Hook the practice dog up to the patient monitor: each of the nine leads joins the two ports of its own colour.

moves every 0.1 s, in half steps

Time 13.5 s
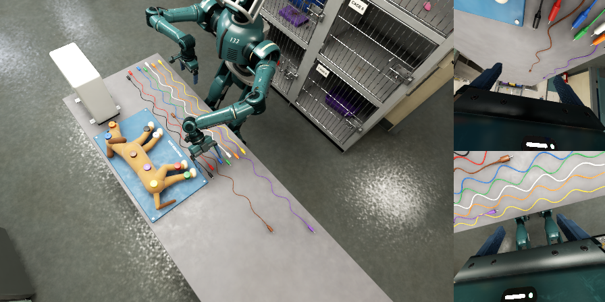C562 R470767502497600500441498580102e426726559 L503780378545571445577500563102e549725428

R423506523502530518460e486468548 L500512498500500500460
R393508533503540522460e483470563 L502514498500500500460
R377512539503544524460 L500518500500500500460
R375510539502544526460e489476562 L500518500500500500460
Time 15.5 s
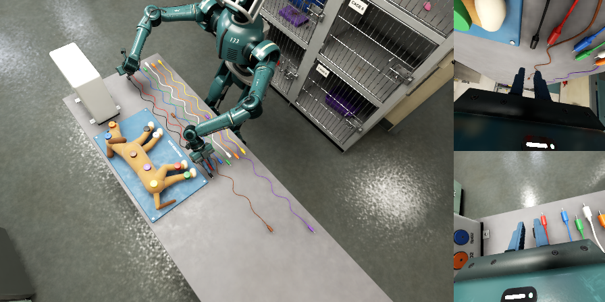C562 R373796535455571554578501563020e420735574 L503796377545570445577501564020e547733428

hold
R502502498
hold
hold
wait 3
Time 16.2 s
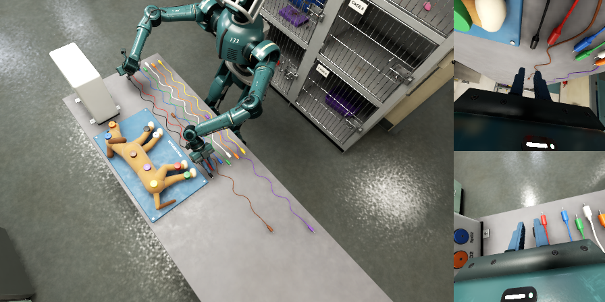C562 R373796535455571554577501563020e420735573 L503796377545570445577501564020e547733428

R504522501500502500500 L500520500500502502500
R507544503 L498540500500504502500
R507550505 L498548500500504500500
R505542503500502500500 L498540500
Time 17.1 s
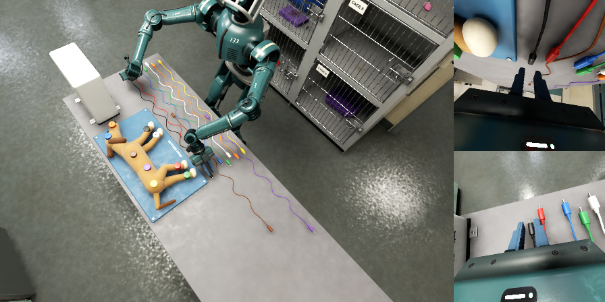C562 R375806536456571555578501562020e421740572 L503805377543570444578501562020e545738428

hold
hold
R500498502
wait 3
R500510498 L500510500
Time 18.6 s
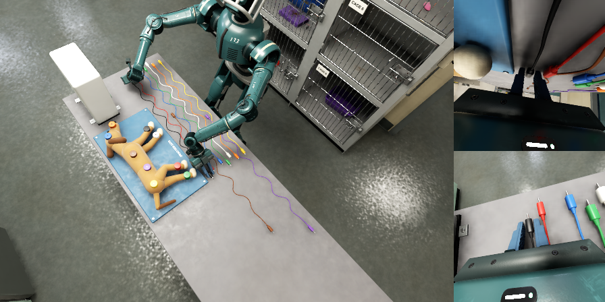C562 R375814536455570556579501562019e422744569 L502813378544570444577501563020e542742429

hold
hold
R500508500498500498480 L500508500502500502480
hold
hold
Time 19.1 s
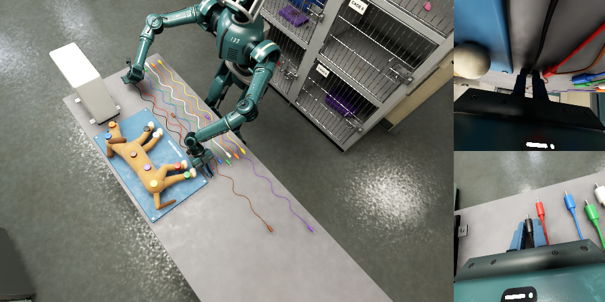C562 R375814536456570556579501562013e422744570 L503813378544571445577501564013e543742429

hold
hold
R497508497
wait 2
R497500497 L498492498
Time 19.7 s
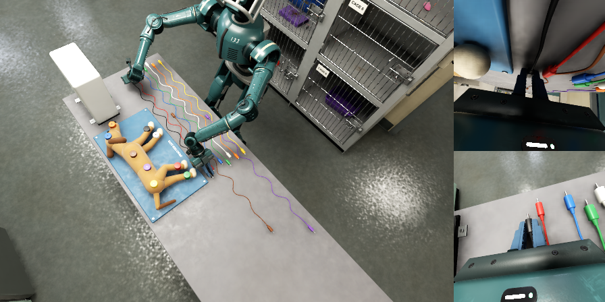C562 R375814536456570556579501562013e422744570 L503813378545571445577501564013e542742429

R497490497500498500500 L496472501
R498470498502492500500 L493436506502496510500
R500450502504482499500 L485408517504488520500
R498442500508470498500 L475398526507480531500
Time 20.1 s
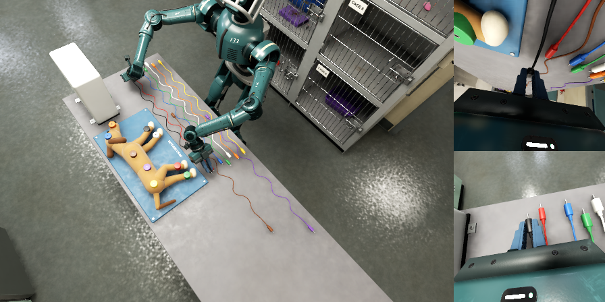C562 R375808535452570553574500567013e421740573 L501801379541575448575506566013e547735428

R493444497510462498500 L464404534510476537500
R491444494512460499500 L457408538511474543500
R489444496510460500500 L450414543511472543500
R491442494510458498500e498456539 L434434555512472545500
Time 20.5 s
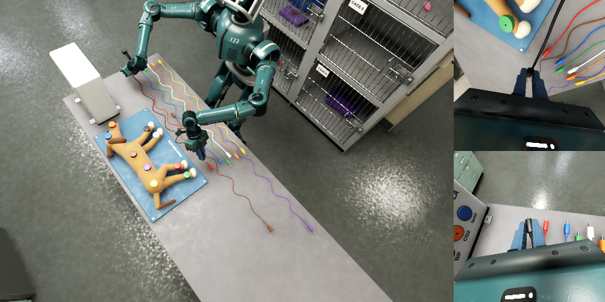C562 R373796534439566543552494585013e419732580 L492781388525588460557520580013e552727427

R491444494510458498500e500456539 L422458566511474543500
R490446492512458499500 L414482574511474543500
R488446492512458499500 L408494577512472545500
R484448493510458498500 L410502577512472545500
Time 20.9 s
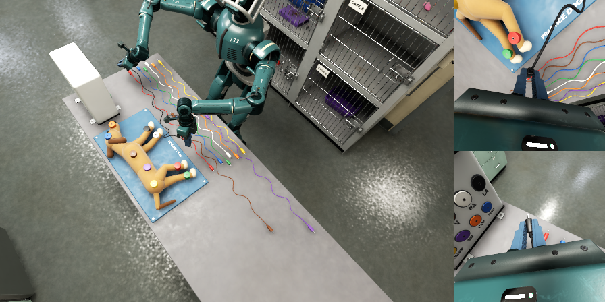C562 R371783533427564525520485597013e420723588 L472775405499596472529527592013e548726428

R478448494510458498500 L408502577510474545500e478506505
R469454498510458500500 L406500577510474545500e479504507
R459464499510458500500 L408500575512474545500
R452478494510458500500 L409508573512474545500
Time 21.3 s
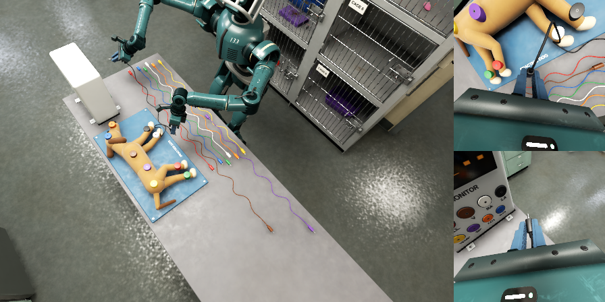C562 R365774532423564508493479597013e421720599 L455775419476594476506526596013e544727429

R446486489510456500500 L409516573512472545500
R449494480510456500500 L413528570511472543500
R453498471510456500500 L416536567512472545500
R462502467510458500500 L426540557510474545500
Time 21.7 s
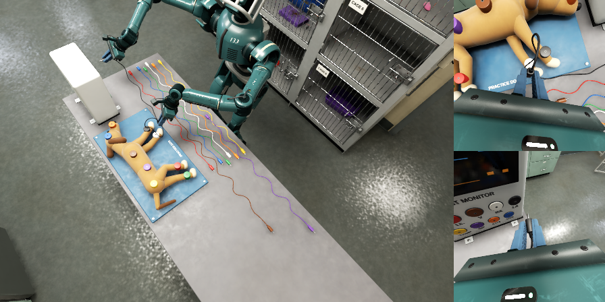C562 R353773527425564487460471587013e421720603 L434782436449583476476513596013e537734432

R469500468510460500500 L439536548509474543500
R478498474508466500500 L457524536510478537500
R486498484506474499500 L472514522508484527500
R494500493 L486506509503492514500
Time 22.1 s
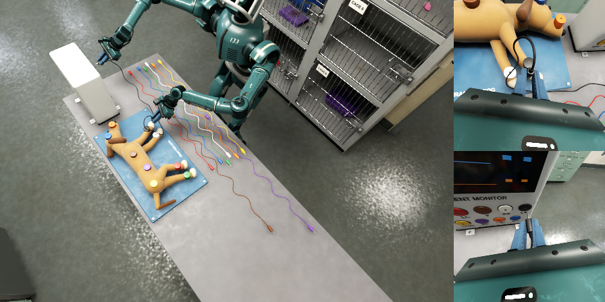C562 R349773523430566474441467574013e421721602 L426787442435571473462500592013e534742433

R500500498500496500500
hold
L502500498500500500500
hold
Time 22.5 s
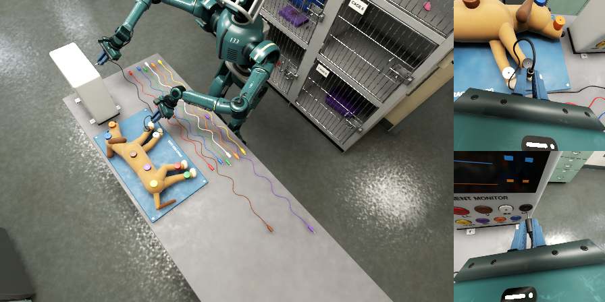C562 R349773523430566473441467573013e421721603 L426786442434570473461500592013e533743433

R498508500 L493502495
R492524500 L475504489
R485538497e494510481 L459510482
R478544491 L454516477500500502500
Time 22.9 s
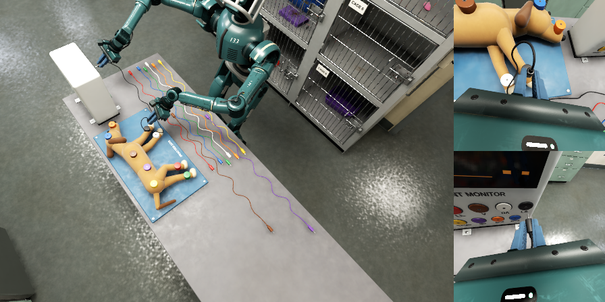C562 R347778522430566473441467574013e420722601 L420788440434570473461500592013e530743435

R475534487 L465520481
R481518488 L481520490
R486502491 L496516499498500500500
R490498492 L502514500
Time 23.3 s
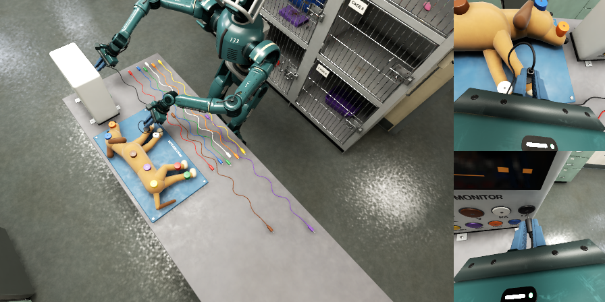C562 R343782520430566473441467574013e420725596 L416792438434570472462500592013e526746438

R490500492 L502514500
R488500490 L500516498
R490500492 L500514500
hold
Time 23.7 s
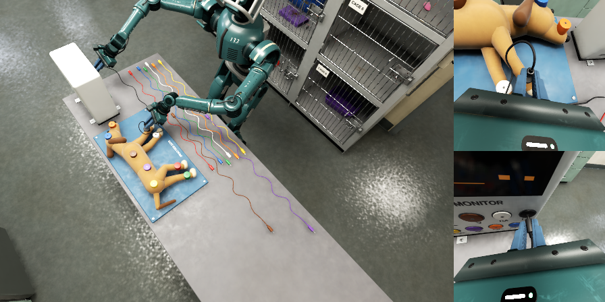C562 R341782518430566473441467574013e419725593 L416794438433569472462500592013e526747438

R496498499500500502500
hold
hold
R491498494 L502518500
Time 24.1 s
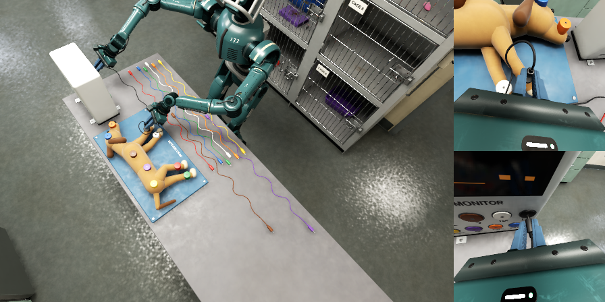C562 R341782518430566474441467573013e419725593 L416794438433569472462500592013e527747438

R485498489 L502526500
R481498486 L502534500
R478498484 L502542500
R475498481 L500546500
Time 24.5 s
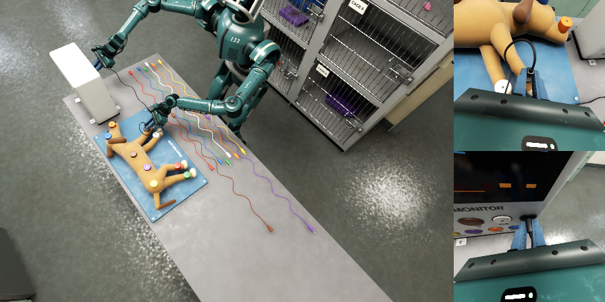C562 R339782517431567474441467573013e419726590 L416796438432567472461500592013e527749438

R476498483 L502548500e495508505
R478498484
R481498486 L502546500
R488498492 L502528500
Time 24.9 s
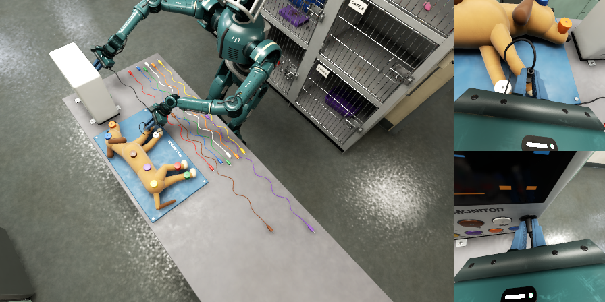C562 R339782517431568475441467573013e419726588 L416796438431566471461500592013e527749438

R498498498 L502510500
R498498500 L502506500
hold
R498498498
hold
L502504500
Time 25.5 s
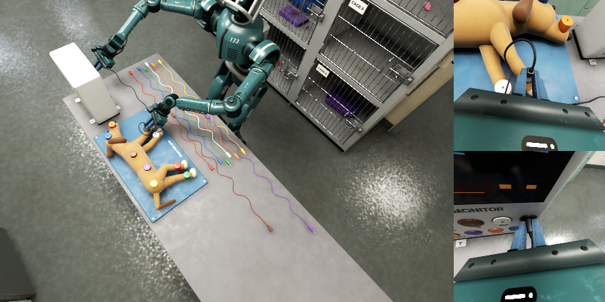C562 R339782517430567474441467573013e419726590 L416796438433569472462500592013e526748438

R500498502 L502500500
R503498503 L502494500
hold
hold
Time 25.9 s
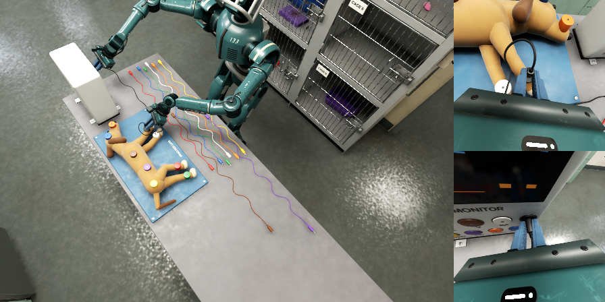C562 R339782517430566473441467573013e419726591 L416796438434570473462500592013e526747438

R502498502
hold
hold
hold
R502498500
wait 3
R502498502500500500510 L502492500500500500510
R502498502500500500507 L502494500500500500507
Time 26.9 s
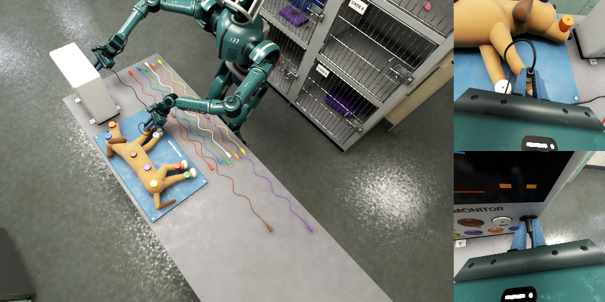C562 R339782517430566474441467573017e419726591 L416796438434570473462500592018e526747438

hold
R505498503 L505494503
R514490507 L516484507
R530474514498506500500 L537466512499504494500
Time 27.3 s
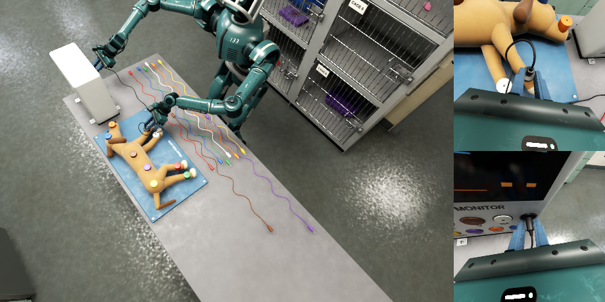C562 R341781517430566474441467574020e419725593 L418794438434570473462500592020e528746437

R545458519496514501500 L563450517497508486500
R557456529494524499500 L586452510493516475500
R561464538492534500500 L599466495490522463500
R561478546492540500500 L606484481490526455500
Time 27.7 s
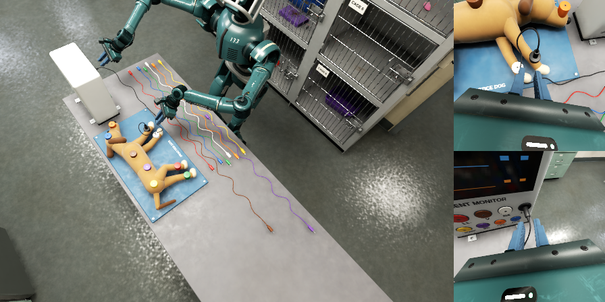C562 R350773522427565480451469581020e421720600 L432786440441577475470508595020e538738431

R562488552490544500500 L609494473490528453500
R561494556490544500500 L609502466490528455500
R564498558490544500500 L611502464490528453500e548468488
R562502558490544500500e506492517 L611500464490528453500
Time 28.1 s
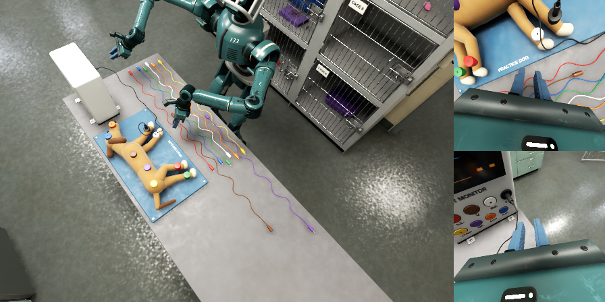C562 R363770533423563499479476595020e422719606 L454784434463590477493522597020e549731427

R564504560489544498500 L611498464488528453500
R564506560491542498500 L610498462488528453500
R564514558492544500500 L610498462490526453500
R558526553492544500500 L609500462490526455500
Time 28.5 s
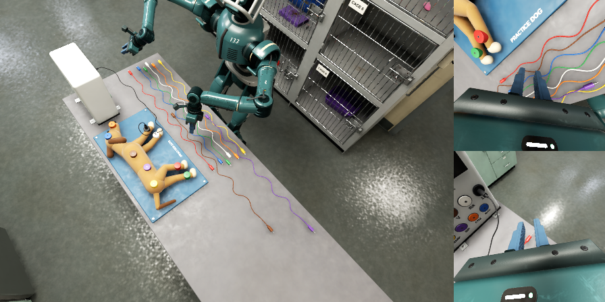C562 R378771547426564520512484598020e423718609 L480784426493596473524528593020e558727426

R556544551490544500500 L608504460490528455500
R551556546490544500500 L607516463488528453500
R543566540490544500500 L605530463488526453500
R538570535492542500500 L599542465488526453500
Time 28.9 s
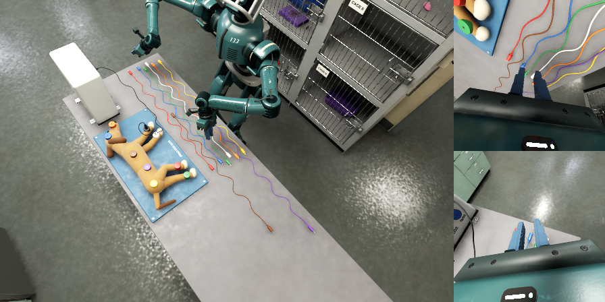C562 R389781557434566537542492590020e422723608 L502787418517592464550523583020e567727425

R538572533490542500500 L596548463490526455500
R535568529490542500500 L585546467488526455500
R532560526490542500500 L576540472488526455500e504510499
R525546519490538500500 L559530477490524461500e500506500
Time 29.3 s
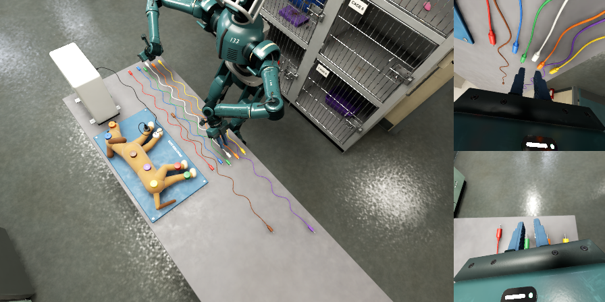C562 R396795563448569550568498574020e420730605 L521797410538579451571509570020e571730425

R517530515492530500500e498510492 L537518484494518471500e494502499
R510516508496518499500 L521508493496512482500
L508504498498504492500
hold
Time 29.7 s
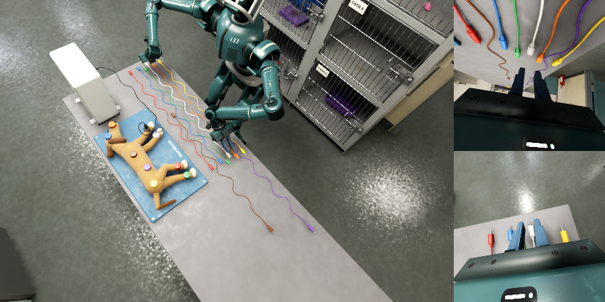C562 R398800565456571555578500563020e420732604 L527799408544571445578500563020e570730425

hold
hold
hold
R500518500 L497518497
R500536498 L497536495
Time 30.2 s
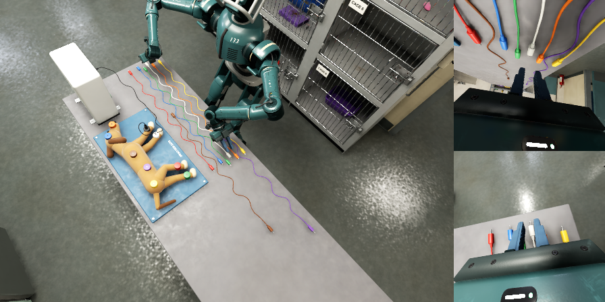C562 R398801565456571555578500563020e420732604 L526801408544571445577501563020e570731425

R498548498 L497548495
R498548498 L499548496
R500540500 L500540498500502500500
R500530502 L500530498
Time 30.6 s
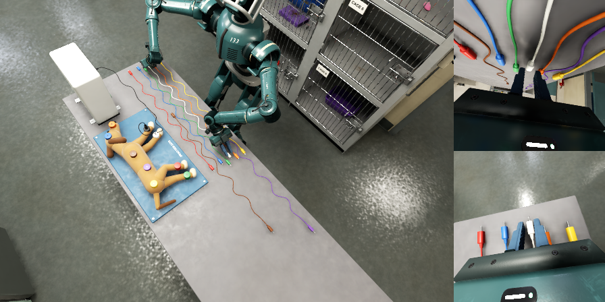C562 R398810565456571555578500563020e419736601 L526810407544571445578500563020e567735425

R500522500 L498522500
R500516500 L500516500
R500508500
hold
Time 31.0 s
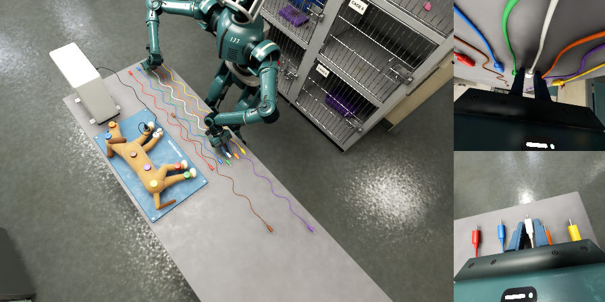C562 R398813565455571555578501563020e419738600 L526813407544571445578501563020e565736425

L500504500
R500508500500500498480 L500504500500500500480
hold
hold
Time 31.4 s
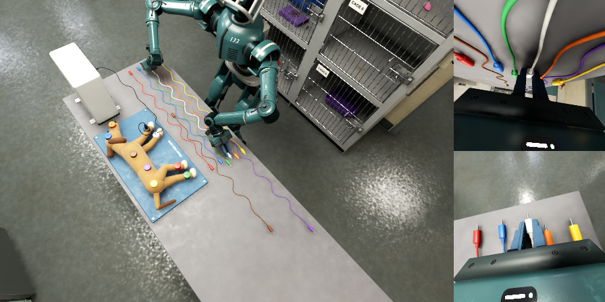C562 R398813565455570555578501563013e419738600 L526813407544571444578501563013e565737425

hold
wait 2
R502496502 L500490498
R502480502502498498500 L498470500500498502500
R498450498502492500500 L491436504502494510500
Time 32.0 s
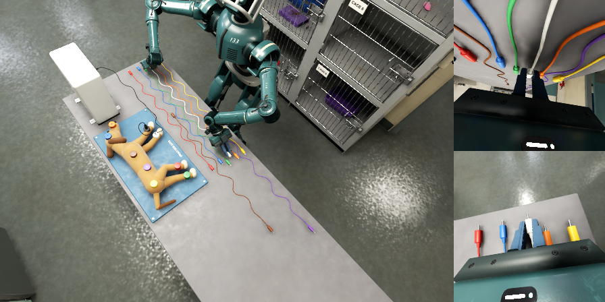C562 R398810565455571555577500564013e419737601 L525809407544571445577502564013e567735425

R492426493502482500500 L484412510504488520500
R486416484504470499500 L472404512506480529500
R484416481506462501500 L460406515508474539500
R481418478506460501500 L453412518509472543500
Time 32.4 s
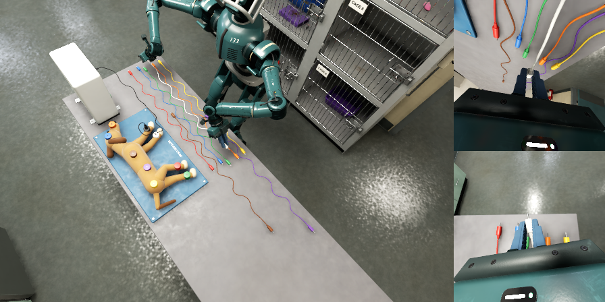C562 R395793562443569545560498580013e420729606 L519789410532583455565515575013e574729425

R478418476506458499500 L445414520510470545500e513466505
R478422472508458498500 L429432523509470543500
R472426465508456500500e512464516 L410452528509472543500
R463440451506456501500 L398478530509472543500
